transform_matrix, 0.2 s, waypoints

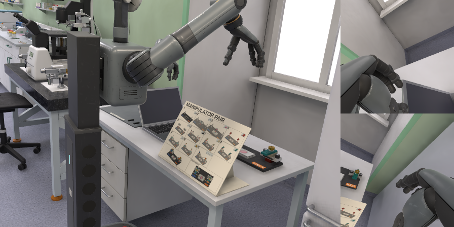R 339 -450 530, 0 1 -100, 98 -19 0, 96, tips 17 -13 122, 29 106 123, 6 107 125, -18 107 121. L 546 416 273, 1 -4 -100, -90 -45 1, 29, tips 17 -24 124, 26 -70 125, 6 -70 125, -13 -40 66. Base. Camera -462 -1395 715, 46 83 -31, 88 -47 7
right matrix: 0.189 0.982 -0.003 0.339 0.982 -0.189 0.007 -0.450 0.006 -0.004 -1.000 0.530; gripper: 0.096; thumb: 0.017 -0.013 0.122; index: 0.029 0.106 0.123; middle: 0.006 0.107 0.125; ring: -0.018 0.107 0.121
left matrix: 0.446 -0.895 0.008 0.546 -0.894 -0.446 -0.045 0.416 0.043 0.013 -0.999 0.273; gripper: 0.029; thumb: 0.017 -0.024 0.124; index: 0.026 -0.070 0.125; middle: 0.006 -0.070 0.125; ring: -0.013 -0.040 0.066
base: 0.000 0.000 0.000

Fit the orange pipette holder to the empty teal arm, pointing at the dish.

right matrix: 0.189 0.982 -0.002 0.339 0.982 -0.189 0.005 -0.449 0.005 -0.003 -1.000 0.531; index: 0.029 0.106 0.124
left matrix: 0.383 -0.921 0.063 0.538 -0.902 -0.388 -0.190 0.469 0.199 0.016 -0.980 0.258; index: 0.025 -0.069 0.125; middle: 0.006 -0.069 0.125; ring: -0.013 -0.040 0.067
